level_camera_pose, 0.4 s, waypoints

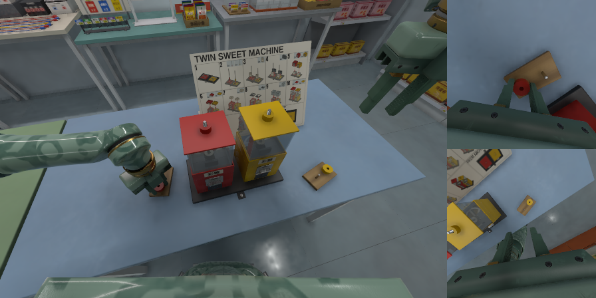R 290 196 240, 0 100 1, 99 0 -13, 36. L -200 473 202, 0 100 -1, 68 0 73, 31. Base. Head 0 54. Camera 498, 0 81 59, 100 0 0
R573549310500600501599500487036 L450618301500600499568500573031 B500500500 E500500

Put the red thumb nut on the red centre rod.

R572549310500600502599500487036 L450608301499600501568500573001
